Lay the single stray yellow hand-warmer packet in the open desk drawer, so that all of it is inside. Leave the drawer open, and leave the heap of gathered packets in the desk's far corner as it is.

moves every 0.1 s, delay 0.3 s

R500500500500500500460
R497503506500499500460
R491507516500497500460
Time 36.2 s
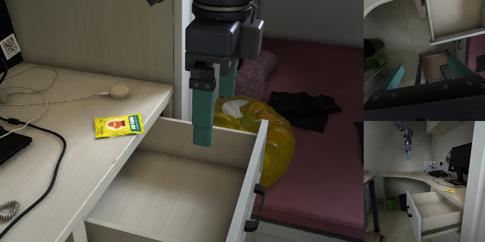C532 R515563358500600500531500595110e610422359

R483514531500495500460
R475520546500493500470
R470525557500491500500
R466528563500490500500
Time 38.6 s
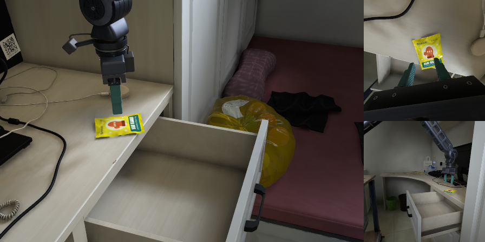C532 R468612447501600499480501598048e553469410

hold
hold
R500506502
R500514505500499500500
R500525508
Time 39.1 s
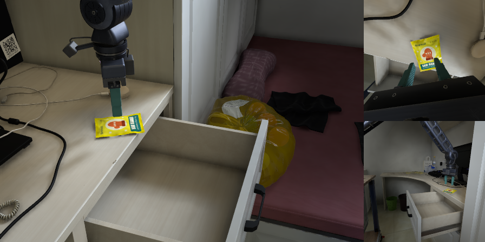C532 R467614447500600500480500598048e553470410

R500533509
R500533507500499500500
R501529505500499500460
R500520503500499500460
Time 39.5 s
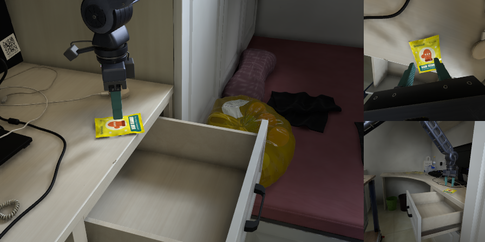C532 R467617449500600500479500598048e551472412

R500513501500500500460
R500507500500500500460
R500503500500500500490
R501505500500500500495
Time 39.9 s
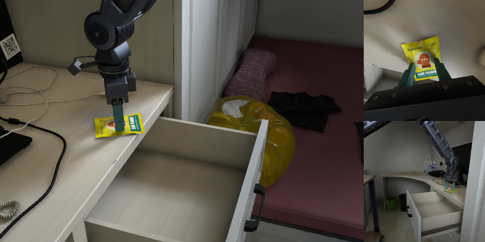C532 R467626450500600500478500598045e548478415

hold
hold
R501503499500500500493
R501503500500500500495
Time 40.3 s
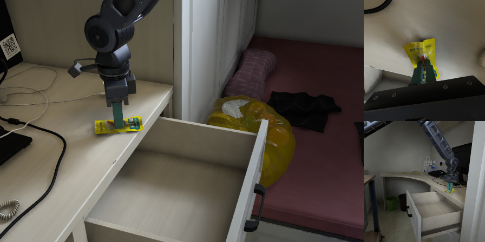C532 R467627451500600500478500598008e548479415

hold
hold
hold
R501495499
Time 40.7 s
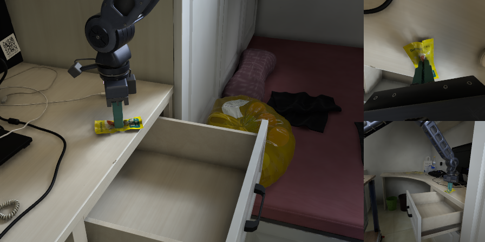C532 R467627451499600500478500598006e548479415

R501485499
R504471498
R508460497
R514462496
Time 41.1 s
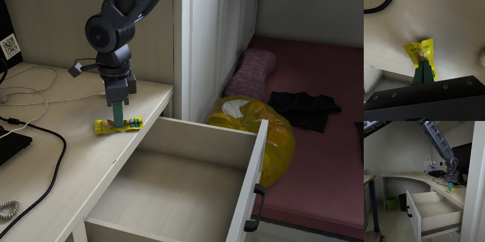C532 R467627451499600500478500598002e548479415

R517471495
R514483496
hold
hold
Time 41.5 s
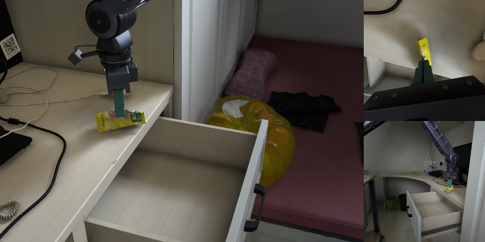C532 R469617450499600500478500598002e553472413

hold
hold
hold
hold
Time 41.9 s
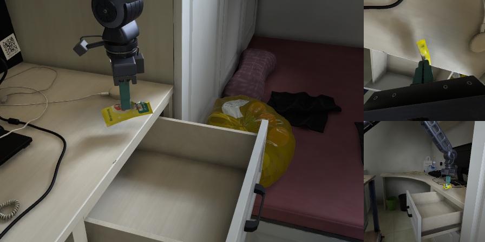C532 R473613449500600500478500598002e556468412

R510499496
R522500493
R540503487
R554509483
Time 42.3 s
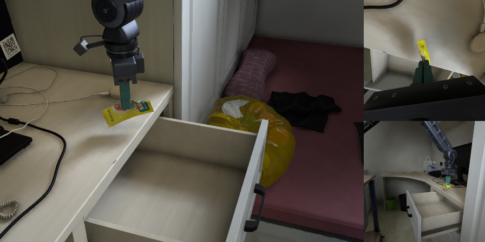C532 R473613449500600500478500598002e556468412

R562520480
R564531479
R558546481
R549557484
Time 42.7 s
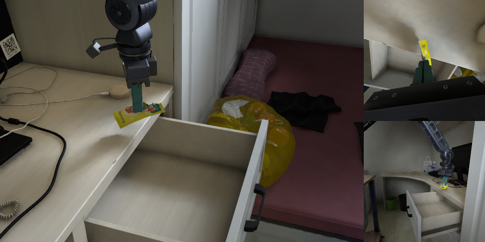C532 R484614445499600500478500598002e561461410

R538568488
R527574491
R518578494
R511579496
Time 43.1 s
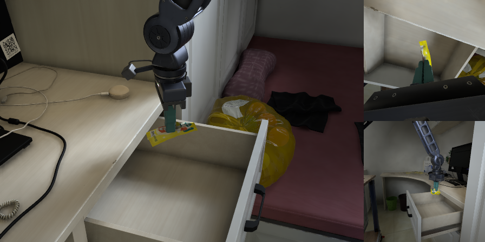C532 R500625440499600500478500598002e562461411

R506578498
R503574499500500500500
R501562499
R500548499500500500540
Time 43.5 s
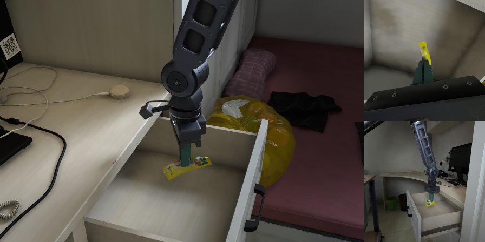C532 R507648438500600500478500598002e552475417

R500531500500500500540
R500518500500500500540
R500509500500500500540
R500504500500500500539
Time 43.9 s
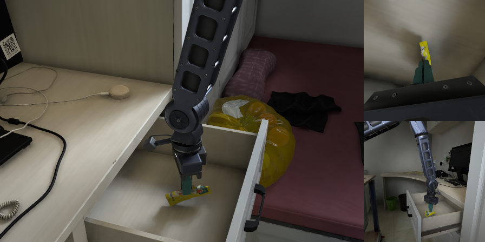C532 R507669438500600500478500598002e544491421

hold
R500500500
hold
hold
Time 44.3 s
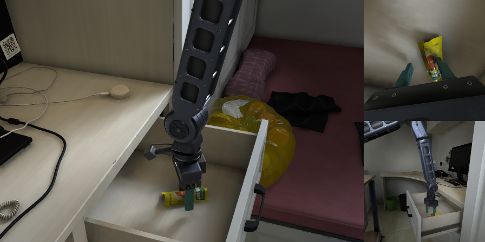C532 R507673438500600500478500598070e542495422

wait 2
R500491500500500500540
R500480500
R500463500
R500449500
R500438500
